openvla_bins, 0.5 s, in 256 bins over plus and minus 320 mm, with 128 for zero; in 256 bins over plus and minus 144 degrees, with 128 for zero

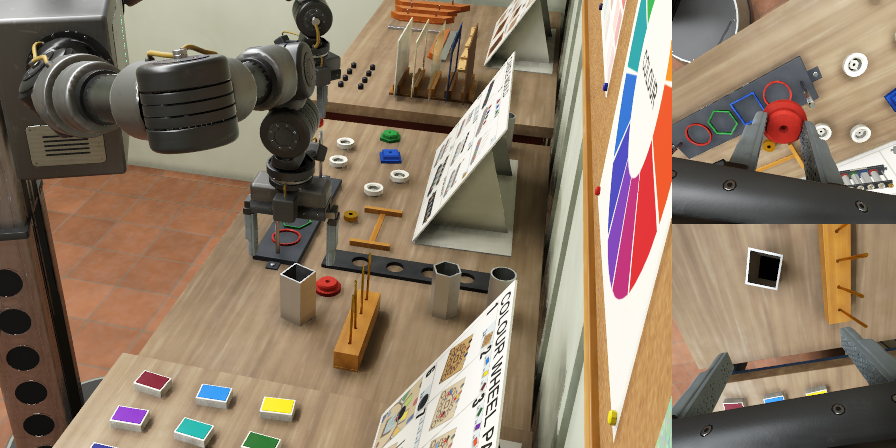R -67 41 1233, -2 85 52, 98 12 -16, 110. L -50 -228 1675, -2 85 52, 82 -28 50, 35. Base. Camera 860, 2 -85 -52

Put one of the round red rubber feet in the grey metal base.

128 128 128 128 128 128 255 128 163 141 128 131 129 0 128 128 128
